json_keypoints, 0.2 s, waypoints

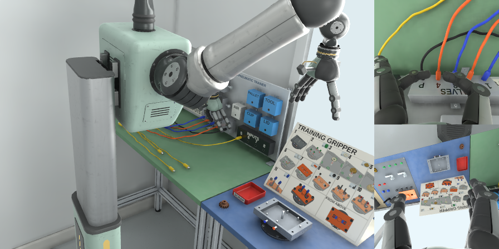R 478 -312 1337, 0 0 -100, 0 100 0, 126, tips 0 -75 145, 23 74 147, 0 74 147, -23 74 147. L 603 373 961, 15 1 -99, -6 100 0, 21, tips 0 20 129, 23 -98 133, 0 -19 131, -23 -102 129. Base. Camera -353 -964 1707, 46 78 -42, 87 -49 6
{"right": {"points": [478.5, -311.8, 1456.9, 478.2, -384.9, 1337.0, 478.3, -238.8, 1336.9], "thumb": [0.0, -75.3, 145.1], "index": [23.0, 73.7, 146.7], "middle": [0.0, 73.7, 146.7], "ring": [-23.0, 73.7, 146.7]}, "left": {"points": [584.9, 370.9, 1079.9, 602.0, 393.3, 961.4, 604.5, 351.9, 961.2], "thumb": [0.0, 20.3, 128.8], "index": [23.0, -98.4, 132.9], "middle": [0.0, -18.8, 130.9], "ring": [-23.0, -102.3, 129.2]}, "base": [0.0, 0.0, 0.000]}

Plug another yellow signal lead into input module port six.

{"right": {"points": [478.8, -311.7, 1456.7, 478.4, -384.8, 1336.8, 478.5, -238.7, 1336.7], "index": [23.0, 73.6, 146.8], "middle": [0.0, 73.6, 146.8]}, "left": {"points": [549.0, 352.7, 1089.2, 566.8, 372.4, 970.4, 565.9, 331.8, 970.5], "thumb": [0.0, 19.8, 129.0], "index": [23.0, -100.6, 130.7], "middle": [0.0, -18.6, 131.0], "ring": [-23.0, -102.1, 129.4]}, "base": [-0.1, 0.0, 0.000]}
